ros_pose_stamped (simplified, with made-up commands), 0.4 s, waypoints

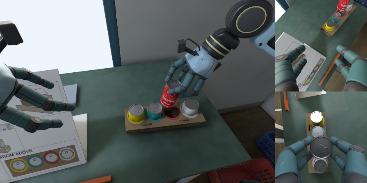R 389 -189 177, 7 47 -88, 99 -15 0, 35, tips 19 -25 130, 19 26 131, -19 26 131, -19 -25 131. L 328 119 259, 29 -41 -87, -82 -57 0, 70, tips 19 42 131, 19 -44 131, -19 -44 131, -19 43 131. Base. Head -12 48. Camera 130 -17 474, 66 -14 -74, -21 -98 0
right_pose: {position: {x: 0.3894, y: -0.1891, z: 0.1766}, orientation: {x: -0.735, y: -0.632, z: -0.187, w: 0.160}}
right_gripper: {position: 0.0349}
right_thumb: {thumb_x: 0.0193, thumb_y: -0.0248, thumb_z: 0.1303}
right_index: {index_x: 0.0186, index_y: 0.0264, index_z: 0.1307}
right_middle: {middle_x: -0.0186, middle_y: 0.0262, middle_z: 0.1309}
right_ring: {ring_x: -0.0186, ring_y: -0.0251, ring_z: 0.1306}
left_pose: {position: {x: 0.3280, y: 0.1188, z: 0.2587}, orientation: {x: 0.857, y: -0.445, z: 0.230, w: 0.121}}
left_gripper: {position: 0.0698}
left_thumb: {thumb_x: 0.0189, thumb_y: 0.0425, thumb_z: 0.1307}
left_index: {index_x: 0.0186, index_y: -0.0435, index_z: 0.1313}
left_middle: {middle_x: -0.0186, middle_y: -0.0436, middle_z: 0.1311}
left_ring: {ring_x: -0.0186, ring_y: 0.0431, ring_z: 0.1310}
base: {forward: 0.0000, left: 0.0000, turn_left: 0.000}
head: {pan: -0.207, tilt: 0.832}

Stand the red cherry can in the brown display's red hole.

right_pose: {position: {x: 0.3768, y: -0.2047, z: 0.1437}, orientation: {x: -0.714, y: -0.656, z: -0.181, w: 0.166}}
right_gripper: {position: 0.0202}
right_thumb: {thumb_x: 0.0184, thumb_y: -0.0041, thumb_z: 0.1226}
right_index: {index_x: 0.0186, index_y: -0.0055, index_z: 0.1177}
right_middle: {middle_x: -0.0186, middle_y: -0.0062, middle_z: 0.1169}
right_ring: {ring_x: -0.0186, ring_y: 0.0050, ring_z: 0.1177}
left_pose: {position: {x: 0.3286, y: 0.1190, z: 0.2585}, orientation: {x: 0.857, y: -0.445, z: 0.230, w: 0.120}}
left_thumb: {thumb_x: 0.0189, thumb_y: 0.0420, thumb_z: 0.1307}
left_index: {index_x: 0.0186, index_y: -0.0432, index_z: 0.1313}
left_middle: {middle_x: -0.0186, middle_y: -0.0432, middle_z: 0.1311}
left_ring: {ring_x: -0.0186, ring_y: 0.0428, ring_z: 0.1310}
head: {pan: -0.206, tilt: 0.832}
